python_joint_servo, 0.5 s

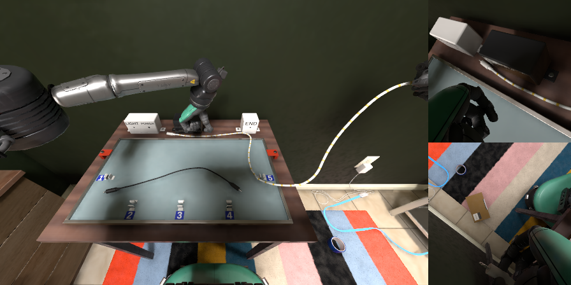R joints 137 78 -100 91 -85 104 11, 509 -471 281, 75 3 -67, -66 -3 -75, 0, tips 18 36 105, 19 57 107, 6 45 63, -10 43 56, -22 41 51. L joints 105 20 -96 83 -102 97 -56, 560 47 77, -14 -26 -96, -46 -84 29, 19, tips 17 -23 106, 17 -71 108, 6 -44 74, -10 -40 66, -21 -39 59. Torso joints 191. Base. Head 0 35. Camera 170 0 430, 69 0 -72, 0 -100 0
right.servo_j([2.389, 1.365, -1.739, 1.592, -1.477, 1.821, 0.187])
right.gripper.move(0.000)
right.move_thumb(0.018, 0.036, 0.105)
right.move_index(0.019, 0.057, 0.107)
right.move_middle(0.006, 0.045, 0.063)
right.move_ring(-0.010, 0.043, 0.056)
right.move_little(-0.022, 0.041, 0.051)
left.servo_j([1.839, 0.351, -1.678, 1.449, -1.779, 1.692, -0.985])
left.gripper.move(0.019)
left.move_thumb(0.017, -0.023, 0.106)
left.move_index(0.017, -0.071, 0.108)
left.move_middle(0.006, -0.044, 0.074)
left.move_ring(-0.010, -0.040, 0.066)
left.move_little(-0.021, -0.039, 0.059)
torso.move(0.191)
base.move(0.000, 0.000, 0.000)
head.move(0.002, 0.614)

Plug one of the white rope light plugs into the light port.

right.servo_j([2.389, 1.365, -1.738, 1.591, -1.476, 1.821, 0.187])
right.move_thumb(0.021, 0.051, 0.097)
right.move_index(0.022, 0.040, 0.095)
right.move_middle(0.006, 0.044, 0.063)
right.move_little(-0.021, 0.041, 0.052)
left.servo_j([1.830, 0.199, -1.698, 1.325, -1.841, 1.580, -1.294])
left.gripper.move(0.007)
left.move_thumb(0.017, -0.028, 0.106)
left.move_index(0.019, -0.059, 0.106)
left.move_ring(-0.010, -0.041, 0.066)
left.move_little(-0.021, -0.039, 0.058)
